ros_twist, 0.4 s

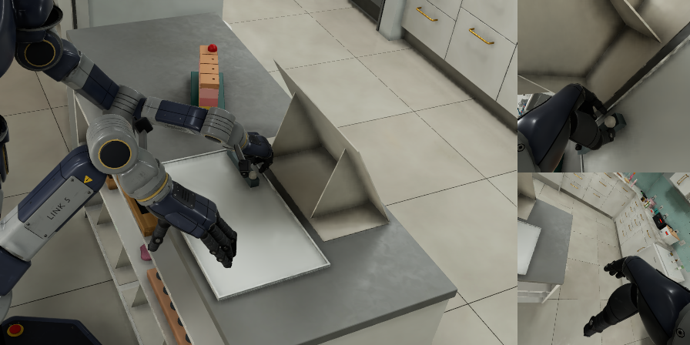R 468 -364 361, 0 0 -100, 100 0 0, 96, tips 15 -12 123, 21 106 124, 4 106 125, -13 107 122, -28 104 102. L 593 233 47, -5 25 -97, -90 -44 -7, 17, tips 15 -24 124, 16 -69 126, 6 -43 74, -10 -40 66, -22 -39 60. Base. Camera 505 -1142 1151, 6 78 -63, 100 0 9

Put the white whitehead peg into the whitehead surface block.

right_twist: {linear: {x: 0.000, y: 0.000, z: 0.000}, angular: {x: 0.00, y: 0.00, z: 0.00}}
right_gripper: {position: 0.096}
right_thumb: {thumb_x: 0.000, thumb_y: 0.000, thumb_z: 0.000}
right_index: {index_x: 0.000, index_y: 0.000, index_z: 0.000}
right_middle: {middle_x: 0.000, middle_y: 0.000, middle_z: 0.000}
right_ring: {ring_x: 0.000, ring_y: 0.000, ring_z: 0.000}
right_little: {little_x: 0.000, little_y: 0.000, little_z: 0.000}
left_twist: {linear: {x: -0.001, y: 0.000, z: -0.012}, angular: {x: 0.00, y: 0.00, z: 0.00}}
left_gripper: {position: 0.016}
left_thumb: {thumb_x: 0.000, thumb_y: -0.006, thumb_z: 0.000}
left_index: {index_x: 0.000, index_y: 0.005, index_z: 0.000}
left_middle: {middle_x: 0.000, middle_y: 0.000, middle_z: 0.000}
left_ring: {ring_x: 0.000, ring_y: 0.000, ring_z: 0.000}
left_little: {little_x: 0.000, little_y: 0.000, little_z: 0.000}
cmd_vel: {linear: {x: 0.000, y: 0.000}, angular: {z: 0.000}}
